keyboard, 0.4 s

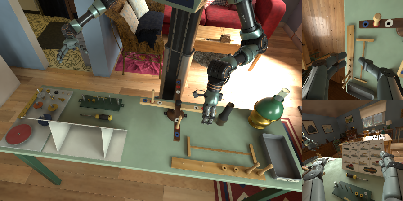R -401 597 808, 34 7 -94, -93 17 -32, 126, tips 0 -75 146, 12 74 147, -12 74 147. L 280 656 453, -5 92 -38, 13 38 92, 28, tips 0 23 145, 12 -22 146, -12 -23 146. Base. Camera 916, 4 76 64, 100 -5 0

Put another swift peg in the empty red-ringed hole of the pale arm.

L> d77 f7 s45 q8 x1
